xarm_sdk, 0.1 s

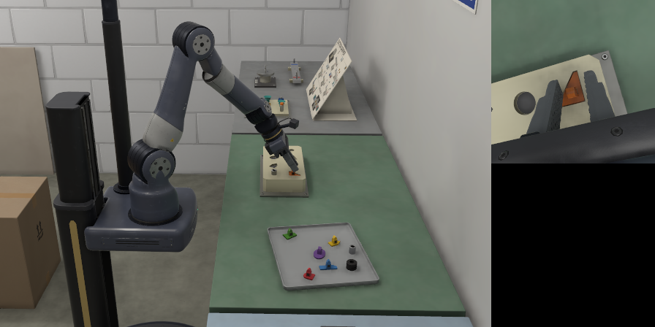R 486 219 90, 54 0 -84, 0 -100 1, 27. Base. Camera 400 -1549 930, -4 90 -43, 100 4 0
arm.set_servo_cartesian([485.6, 219.2, 89.9, 179.6, -32.4, 0.3])
arm.set_gripper_position(207)
base.move(0.0, 0.0, 0.0)

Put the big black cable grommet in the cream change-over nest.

arm.set_servo_cartesian([493.3, 192.5, 113.2, 180.8, -33.4, -2.8])
